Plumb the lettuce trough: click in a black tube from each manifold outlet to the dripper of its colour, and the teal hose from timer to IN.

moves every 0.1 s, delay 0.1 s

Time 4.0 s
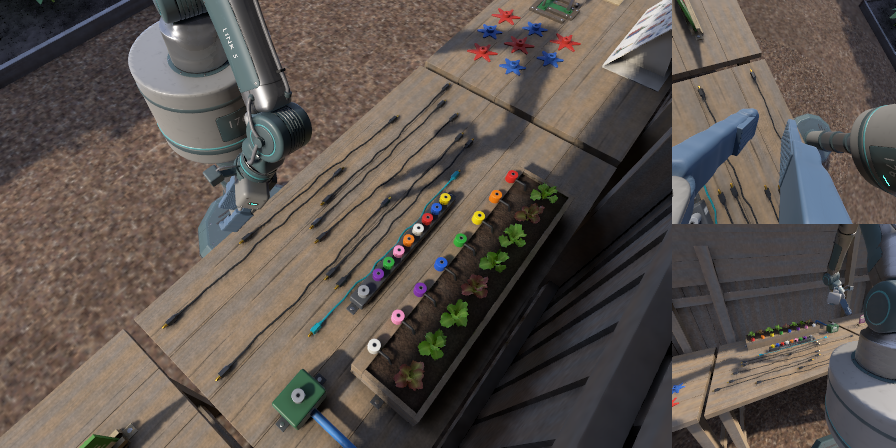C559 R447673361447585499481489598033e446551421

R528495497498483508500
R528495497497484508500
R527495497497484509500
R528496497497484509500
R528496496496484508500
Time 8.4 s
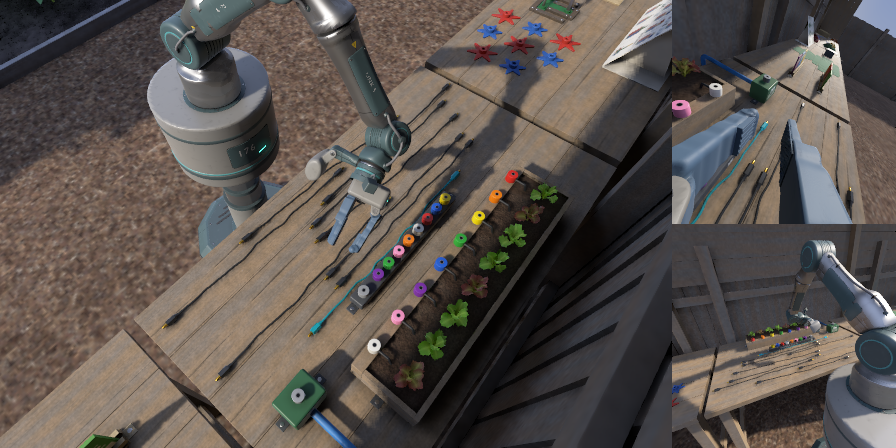C559 R499698354455545422411488544033e479593436

R499518500e501522499
R499519501e501522499
R499519501e501522499
R499519500e501522499
R499519500e501522499
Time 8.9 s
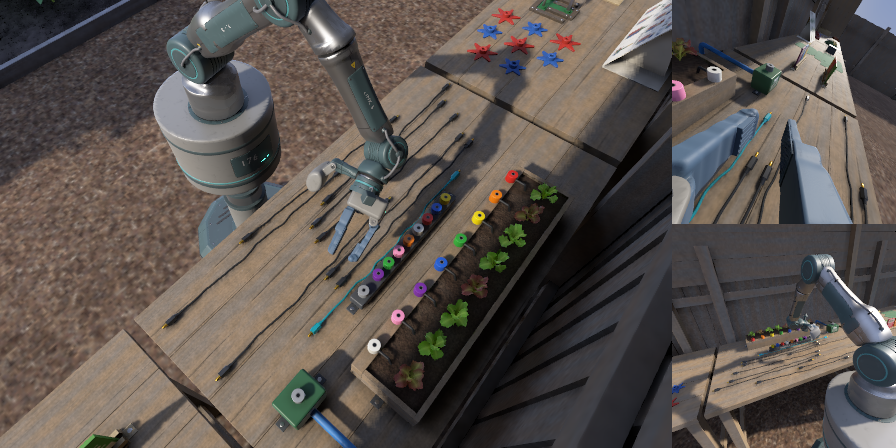C559 R499709354455545422411488544033e479604436

R499520501e501522499
R499519501e501522499
R499519500e501522499
R499518500e501522499
R499519500e501522499
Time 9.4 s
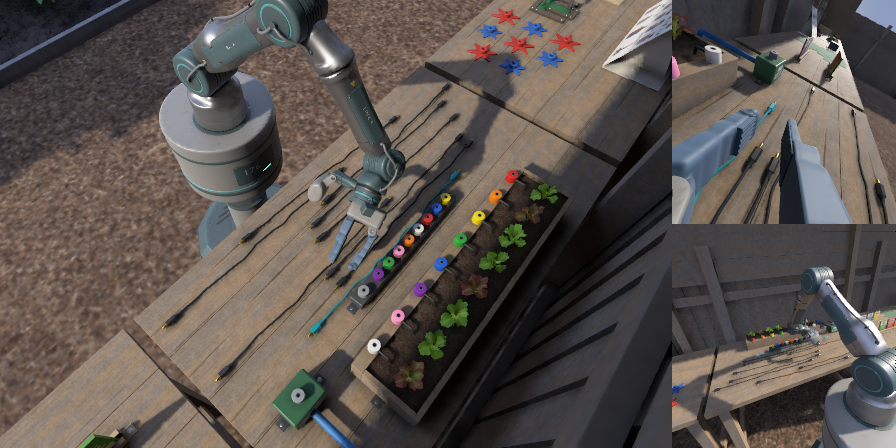C559 R499720354455545422411488544033e479615436

R499518501e500521499
R499518500e500521499
R499515500e499520500
R499512500e498518501
R499508501e499512500
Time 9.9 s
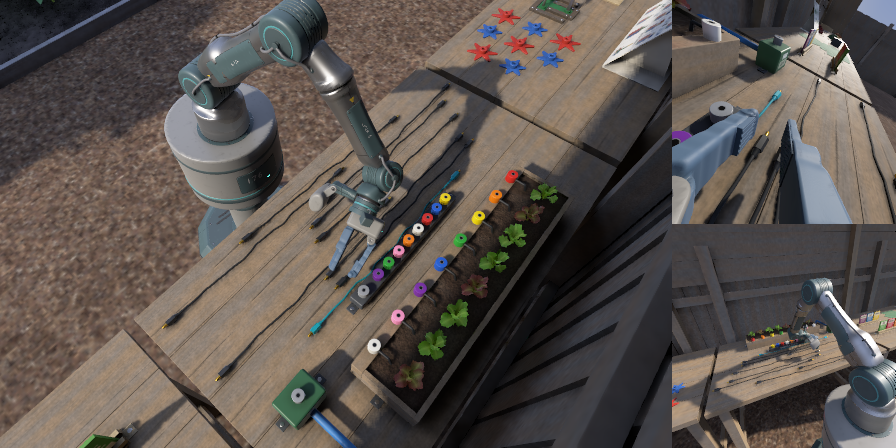C559 R499731354455545422411488544033e478626436

hold
hold
hold
hold
hold
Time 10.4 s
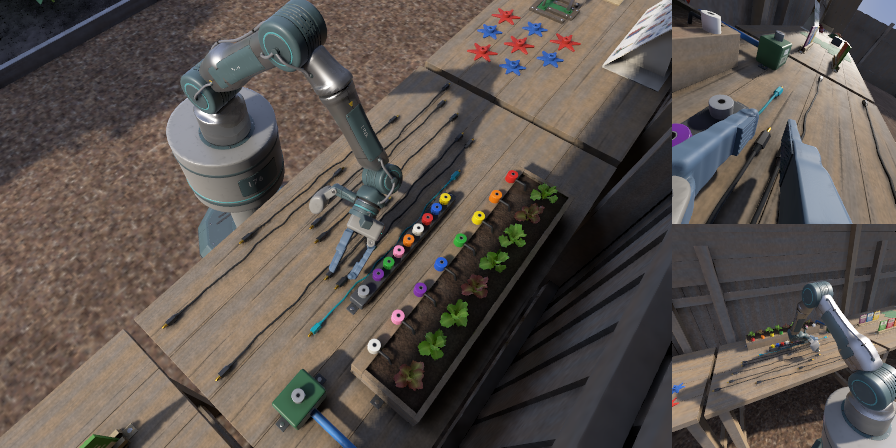C559 R499733354455545422411489544033e478629437

R502505495500499500493
R504510491
R503513493
R501511498
R499509500
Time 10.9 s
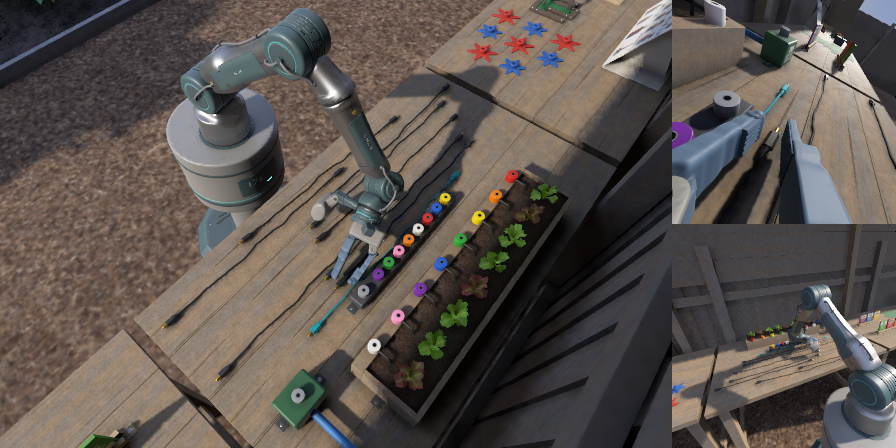C559 R500737351456545422411488544026e480632434

R499507501500500500496
R499506501
R500506501
hold
R499503500
